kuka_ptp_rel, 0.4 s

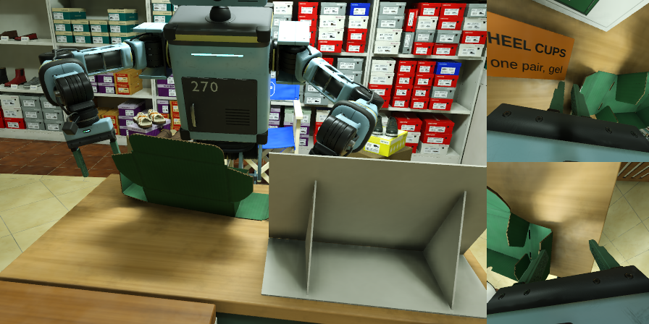R joints 103 44 -86 86 95 -80 24, 554 -233 95, 0 22 -98, 29 -93 -21, 79. L joints 82 42 -61 73 88 -83 23, 574 272 30, 0 -38 -93, -2 -93 38, 14. Torso joints 457. Base. Camera 1448 227 494, -92 -9 -37, -11 99 2

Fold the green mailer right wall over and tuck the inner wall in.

R: PTP_REL {A1 3.80, A2 -10.41, A3 -3.11, A4 2.71, A5 -2.89, A6 -3.99, A7 -28.24}
R: GRIP(96.3)
L: PTP_REL {A1 0.19, A2 0.08, A3 0.04, A4 0.19, A5 0.03, A6 -0.10, A7 0.13}
L: GRIP(14.2)
SET_torso({t1 -0.9})
